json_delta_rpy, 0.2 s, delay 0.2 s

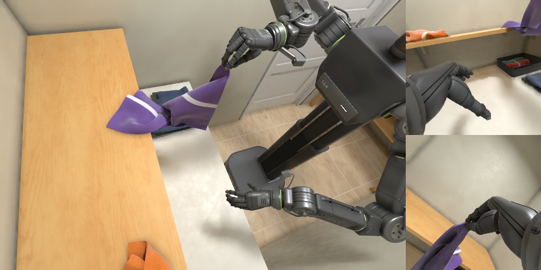R 582 -72 658, 69 4 -72, 72 4 69, 0, tips 13 32 105, 21 43 106, 6 43 107, -8 36 47, -18 35 43. L 547 176 312, 21 -57 -79, -98 -7 -21, 81, tips 13 11 103, 18 -89 104, 3 -89 106, -11 -90 102, -23 -88 86. Base. Camera 809 244 980, -27 -40 -87, -93 33 14

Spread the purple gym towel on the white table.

{"right": {"position": {"x": 1.0, "y": 6.4, "z": -18.9}, "rotation": {"roll": 0.1, "pitch": 0.7, "yaw": 0.3}}}
